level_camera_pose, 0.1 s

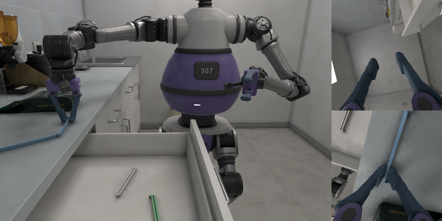R -299 252 698, 0 100 0, -99 0 -16, 4. L 252 171 736, -41 0 -91, 0 100 0, 40. Camera 431, 0 31 95, 100 0 0
R425563424500600500401500484004 L563543434459500409500600500040

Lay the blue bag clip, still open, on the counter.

R425563424500600500401500484022
